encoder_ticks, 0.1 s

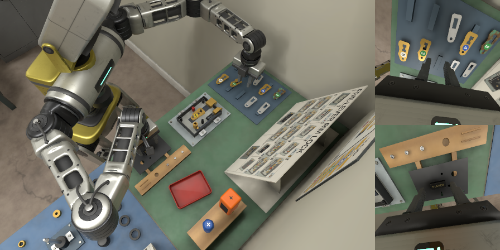R joints 99 37 -104 142 -92 79 -46, 249 -106 51, 0 0 -100, -49 -87 0, 61. L joints 86 44 -86 79 87 -92 103, 523 264 65, -1 0 -100, 93 -37 -1, 32. Torso joints 382. Base. Camera 551 -396 896, -20 43 -88, 95 31 -6
3176,2468,863,3659,996,2946,1520,61,3030,2547,1074,2949,3043,1004,3224,32,382,0,0,2048

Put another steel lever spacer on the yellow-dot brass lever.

3176,2468,863,3659,996,2946,1519,61,3025,2514,1080,2788,3029,1015,3119,32,382,0,0,2048
